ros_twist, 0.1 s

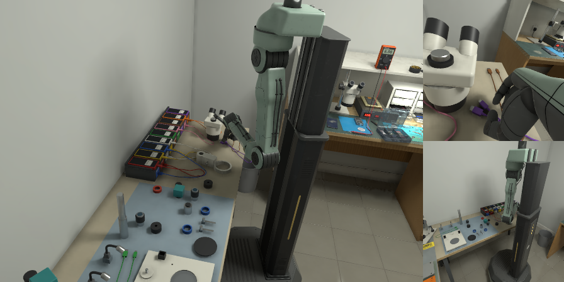R 143 -401 798, 25 -25 -93, -71 -71 0, 5, tips 22 39 129, 24 74 131, 8 52 89, -13 48 80. Base. Camera 406 1177 1745, -9 -85 -52, -100 7 6

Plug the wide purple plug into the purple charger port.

twist: {linear: {x: -0.001, y: 0.002, z: -0.011}, angular: {x: 0.00, y: 0.00, z: 0.00}}
gripper: {position: 0.005}
thumb: {thumb_x: 0.000, thumb_y: 0.000, thumb_z: 0.000}
index: {index_x: 0.000, index_y: 0.000, index_z: 0.000}
middle: {middle_x: 0.000, middle_y: 0.000, middle_z: 0.000}
ring: {ring_x: 0.000, ring_y: 0.000, ring_z: 0.000}
cmd_vel: {linear: {x: 0.000, y: 0.000}, angular: {z: 0.00}}
